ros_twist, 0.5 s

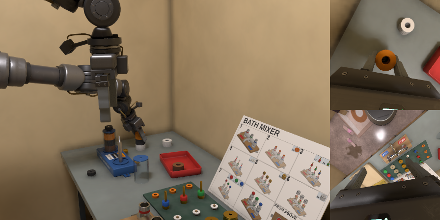R 525 -50 427, 0 0 -100, 0 100 0, 110. L 547 756 60, 35 29 -89, 64 -77 0, 44. Base. Camera 630 -770 623, 2 96 -27, 100 -3 -2

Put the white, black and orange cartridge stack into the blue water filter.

right_twist: {linear: {x: 0.000, y: 0.000, z: 0.000}, angular: {x: 0.00, y: 0.00, z: 0.00}}
right_gripper: {position: 0.110}
left_twist: {linear: {x: 0.000, y: 0.001, z: -0.013}, angular: {x: 0.00, y: 0.00, z: 0.00}}
left_gripper: {position: 0.058}
cmd_vel: {linear: {x: 0.000, y: 0.000}, angular: {z: 0.000}}
